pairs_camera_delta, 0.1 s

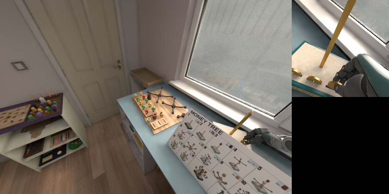R 586 252 561, -15 69 70, 53 -55 65, 0, tips 14 38 124, 23 51 126, 5 53 125, -10 42 56, -22 41 51. Base. Head 19 38. Camera 1544, 0 -79 -61

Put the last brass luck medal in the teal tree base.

position x=+0 y=+5 z=+4 rotation rx=-0.2 ry=+0.4 rz=+0.4 grip=+1 thumb thumb_x=+3 thumb_y=+19 thumb_z=-7 index index_x=-3 index_y=-10 index_z=-4 middle middle_x=+0 middle_y=-9 middle_z=-4 ring ring_x=+0 ring_y=+0 ring_z=+0 little little_x=+1 little_y=-1 little_z=+1
